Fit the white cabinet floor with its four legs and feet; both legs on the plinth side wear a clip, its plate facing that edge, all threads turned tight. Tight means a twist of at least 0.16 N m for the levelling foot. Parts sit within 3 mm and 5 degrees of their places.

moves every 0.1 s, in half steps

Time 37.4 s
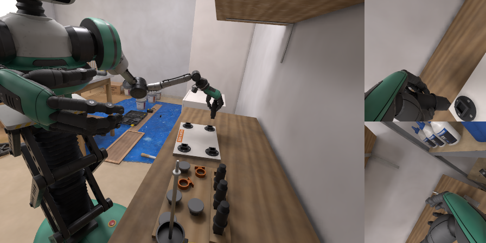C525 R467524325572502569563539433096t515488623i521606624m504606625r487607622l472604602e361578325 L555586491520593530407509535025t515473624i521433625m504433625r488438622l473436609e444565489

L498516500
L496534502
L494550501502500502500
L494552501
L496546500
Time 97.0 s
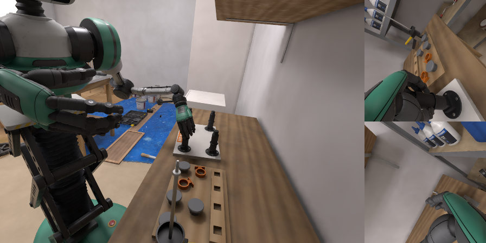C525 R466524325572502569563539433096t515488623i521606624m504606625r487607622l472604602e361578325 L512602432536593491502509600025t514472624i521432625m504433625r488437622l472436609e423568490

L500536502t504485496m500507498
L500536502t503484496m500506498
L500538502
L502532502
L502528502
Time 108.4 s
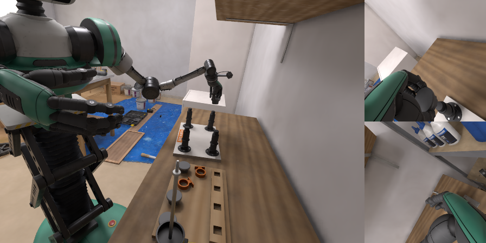C525 R467524325572503569563539433096t515488623i521606624m504606625r487607622l472604602e361578325 L555575492501600499443500418032t515477624i522428625m504431625r488435622l472433609e462560478

hold
hold
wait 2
L500520498
L498538496
L498548498
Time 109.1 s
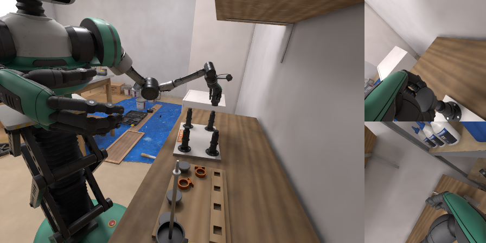C525 R467524325572502569563539433096t515488623i521606624m504606625r487607622l472604602e361578325 L555579492501600499443500418032t515477624i522428625m504431625r488435622l472433609e461562477

L498544500
L498536500
L498528500
L500522500
L500520498
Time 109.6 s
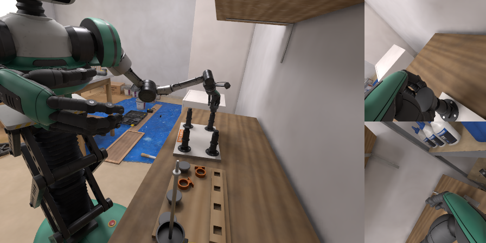C525 R467524325572502569563539433096t515488623i521606624m504606625r487607622l472604602e361578325 L555588492501600500443500418032t515477624i522428625m504431625r488435622l472433609e459565476

L500512498
hold
hold
hold
L498502500500508502500
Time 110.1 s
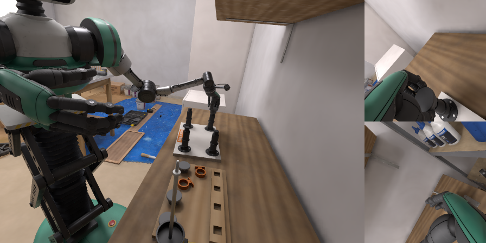C525 R467524325572503569563539433096t515488623i521606624m504606625r487607622l472604602e361578325 L555590492501600500443501418033t515477624i522428625m504431625r488435622l472433609e458565476

L500504498500518502500
L500504498498534500500
L500506498498552500500
L498508498498578500500
L498508498500598502500
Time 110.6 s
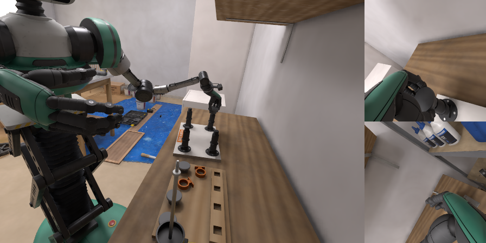C525 R466524325572502569563539433096t515488623i521606624m504606625r487607622l472604602e361578325 L555590491501600500416501446032t515477624i522428625m504431625r488435622l472433609e452566481

L496508498500608500500
L496508498498612500500t500487497i499511498m501506498
L498508500498612500500
L498508500498610500500
L498506500500610500500
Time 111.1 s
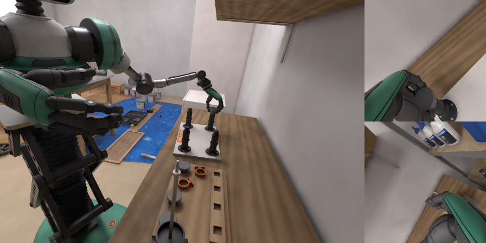C525 R466524325572502569563539433096t515488623i521606624m504606625r487607622l472604602e361578325 L554590491501600500409501541032t515477624i521429625m504432624r488435622l472433609e453557491

L498506500500608500500
L496506502500590500500
L496506504498566500500
L498504504498536502500
L498504502500514502500
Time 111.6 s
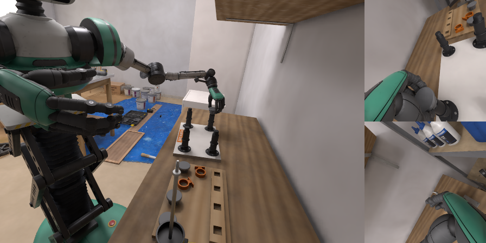C525 R466524325572502569563539433096t515488623i521606624m504606625r487607622l472604602e361578325 L554591491501600499456501590031t515477624i521429625m504432624r488435622l472433609e468542489

hold
hold
L500500500500500500500
hold
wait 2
L500500500
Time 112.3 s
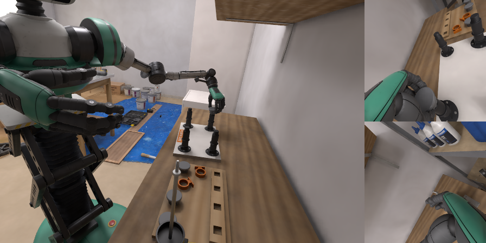C525 R467524325572502569563539433096t515488623i521606624m504606625r487607622l472604602e361578325 L554590491501600499457501590031t515477624i521429625m504432624r488435622l472433609e468542489

hold
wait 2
Li499509498m501504500
L498502502500498500500t500494499i499504499m500502500
L496504502500496500500t500501500i500500501m500500499
L498506500500492502500i500499500m500499499r500499500l500499500
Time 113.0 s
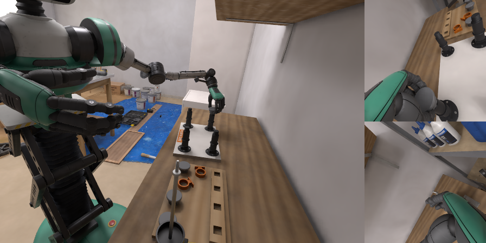C525 R467524325572502569563539433096t515488623i521606624m504606625r487607622l472604602e361578325 L554591491501600499456501590033t515478624i521428625m504431624r488435622l472433609e468543490

L500504500500490502500t500501500i500499500m500498500r500498500l500498500
L500502500500480500500t500502500i500498499m500498500r500497500l500497500
L500500500500464500500t500503500i500497500m500497500r500496500l500496500
L500500500500436502500t500505500i500495500m500493500r500491500l500490500
L502496502500412500500m500494501r500489500l500490500
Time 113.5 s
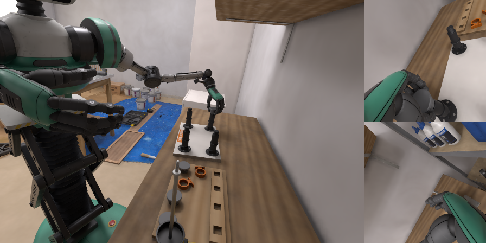C525 R467524325572503569563539433096t515488623i521606624m504606625r487607622l472604602e361578325 L554591491500600500432500573041t515482624i521425625m504427624r488429622l472427609e460550492

L500496502500400500500t500503501i500497500m500495501
L500494502500400500500r500497500l500497500
L502494500500400500500e467538485
L504496500498400500500
L502498500498398502500
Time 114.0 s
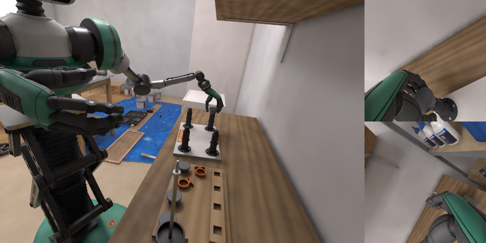C525 R466524325572502569563539433096t515488623i521606624m504606625r487607622l472604602e361578325 L554590492500600499400500491048t515485625i521422625m504422625r488421622l472419609e448561490

L502496500500396502500
L502498500500396502500
L502498500500396502500
L500500500500396502500
L500500500500398504500
